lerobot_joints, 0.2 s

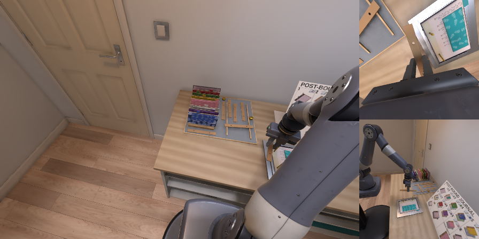R joints 23 37 93 0 51 -10, 459 -166 114, 0 1 -100, -22 -97 0, 19. Torso joints 511. Base. Camera 16 170 731, 62 14 -77, 22 -97 0
{"j1.pos": 22.8, "j2.pos": 36.8, "j3.pos": 93.0, "j4.pos": 0.3, "j5.pos": 50.5, "j6.pos": -10.1, "grip.pos": 17, "t1.pos": 510.5, "forward.pos": 0.0, "left.pos": 0.0, "turn_left.pos": 0.0}

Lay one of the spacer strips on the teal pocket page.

{"j1.pos": 25.6, "j2.pos": 36.5, "j3.pos": 94.0, "j4.pos": -0.3, "j5.pos": 49.5, "j6.pos": -20.5, "grip.pos": 0, "t1.pos": 510.5, "forward.pos": 0.0, "left.pos": -0.1, "turn_left.pos": 0.0}
